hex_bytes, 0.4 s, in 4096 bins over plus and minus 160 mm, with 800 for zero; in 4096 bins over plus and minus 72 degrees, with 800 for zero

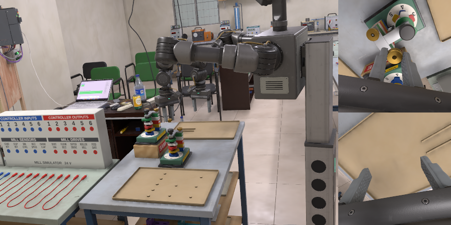R 126 595 2066, 0 100 0, -82 0 58, 86. L -62 526 1735, 0 100 0, -88 0 -47, 25. Base. Camera 746, -3 27 96, 99 12 0

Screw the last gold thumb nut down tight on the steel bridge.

8008008008008008003876307AE9937FD7FF6ACEAB800800800
